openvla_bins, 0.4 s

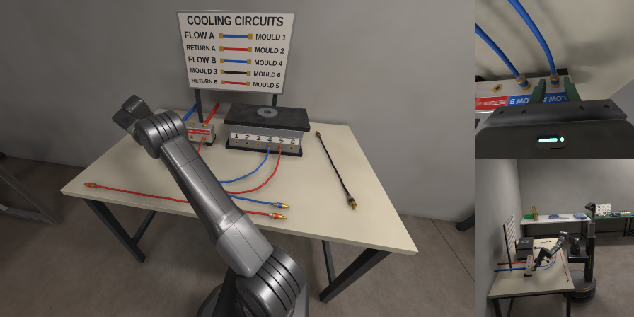R -385 -126 930, 9 36 93, -98 -12 14, 36. Base. Camera 571, 0 -77 -64

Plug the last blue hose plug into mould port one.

156 129 74 128 152 148 84 128 128 128
